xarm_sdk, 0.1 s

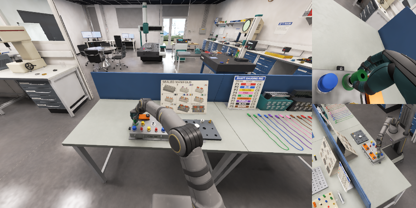R 557 340 109, 0 2 -100, 64 77 2, 20, tips 13 22 104, 20 55 105, 5 55 105. Base. Camera 27 164 639, 81 4 -59, 5 -100 0
arm.set_servo_cartesian([557.1, 339.9, 108.8, 179.0, -0.7, 140.5])
arm.set_gripper_position(209)
arm.move_thumb(13.0, 22.4, 104.2)
arm.move_index(20.1, 54.9, 105.3)
arm.move_middle(4.8, 54.7, 105.1)
base.move(0.0, 0.0, 0.0)

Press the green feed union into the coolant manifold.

arm.set_servo_cartesian([558.1, 340.1, 103.1, 178.1, -1.2, 140.6])
arm.set_gripper_position(49)
arm.move_thumb(14.0, 38.5, 99.2)
arm.move_index(18.9, 47.0, 103.1)
arm.move_middle(4.6, 45.9, 101.3)
base.move(0.0, -0.1, 0.0)
